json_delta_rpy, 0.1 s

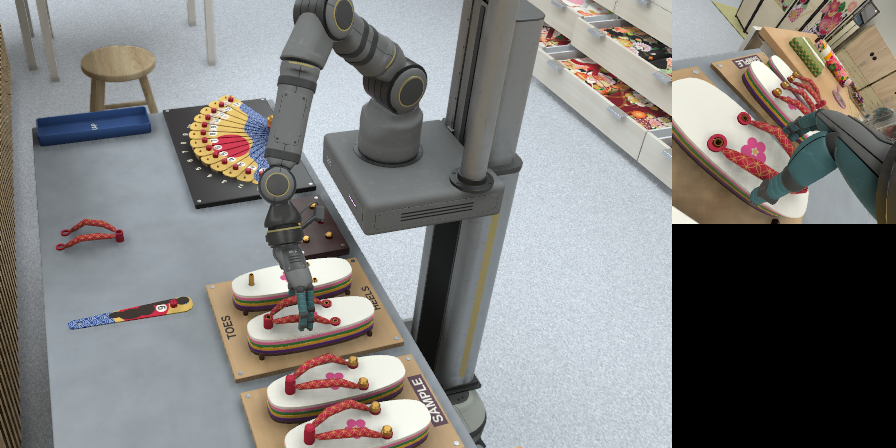R 358 356 70, 2 2 -100, -2 100 2, 77, tips 13 -6 104, 18 85 105, 3 83 105. Base. Camera 645 1297 984, -28 -75 -60, -95 31 5

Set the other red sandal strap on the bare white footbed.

{"arm": {"grip": 0.99}}
